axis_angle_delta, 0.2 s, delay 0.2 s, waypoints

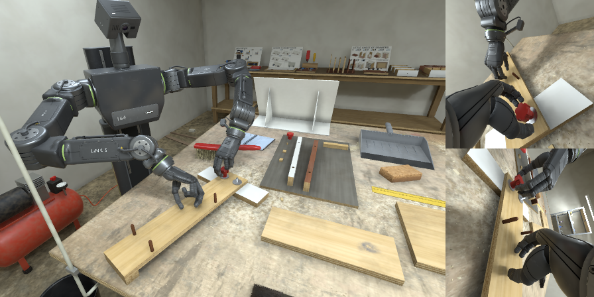R 615 -43 45, 42 -18 -89, 42 91 2, 28, tips 12 19 104, 20 60 105, 6 60 105, -8 34 56, -18 33 50. L 553 135 60, -1 3 -100, -29 96 3, 42, tips 13 -12 105, 20 -66 105, 5 -66 105, -8 -34 55, -18 -32 50. Base. Camera 1089 -268 476, -72 53 -45, 61 79 -3

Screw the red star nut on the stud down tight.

right position: 0.0 -0.2 -0.7; rotation: -0.64 0.70 -0.32 1.4; gripper: 3.0; thumb: 0.0 0.0 0.0; index: 0.3 0.4 0.1; middle: 0.0 -0.1 0.0; ring: 0.0 0.0 0.0; little: 0.0 0.0 0.0
left position: 0.0 -0.1 0.1; rotation: -0.02 -0.01 1.00 35.1; gripper: 4.1; thumb: 0.0 0.1 0.0; index: 0.0 0.0 0.0; middle: 0.0 0.0 0.0; ring: 0.0 0.0 0.0; little: 0.0 0.0 0.0
base: 0.0 0.0 0.0
